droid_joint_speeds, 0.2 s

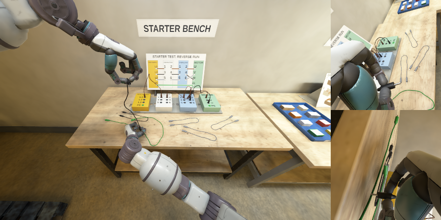R joints 38 4 -58 106 -38 -67 -16, 649 161 34, 78 -46 -43, 53 84 6, 2, tips 23 42 133, 27 72 136, 9 56 79. L joints 143 61 -108 120 112 -55 2, 578 145 403, -5 -3 -100, -57 82 0, 0, tips 26 -44 134, 27 -70 135, 9 -56 79. Torso joints 507. Base. Head 0 43. Camera 180 0 622, 73 0 -68, 0 -100 0

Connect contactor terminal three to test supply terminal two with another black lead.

[-0.01, -0.01, -0.01, 0.01, -0.01, -0.01, 0.00, 0.93, 0.002, -0.016, -0.005, -0.001, 0.014, -0.005, 0.000, 0.000, 0.000, 0.00, 0.00, 0.00, 0.00, 0.00, 0.00, 0.00, 1.00, 0.000, 0.000, 0.000, 0.000, 0.000, 0.000, 0.000, 0.000, 0.000, 0.000, 0.000, 0.000, 0.00, 0.00, 0.00]
